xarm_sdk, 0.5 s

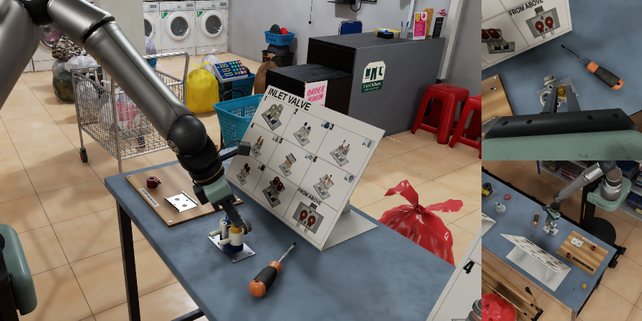R -181 -508 79, -15 -43 -89, -94 34 0, 16. Base. Camera -825 -73 582, 74 -51 -43, -56 -83 3
arm.set_servo_cartesian([-181.4, -508.5, 79.2, -179.9, -27.1, -109.9])
arm.set_gripper_position(122)
base.move(0.0, 0.0, 0.0)

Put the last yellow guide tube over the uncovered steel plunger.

arm.set_servo_cartesian([-154.8, -522.0, 130.6, -179.9, -27.3, -108.6])
base.move(-0.1, 0.0, 0.0)
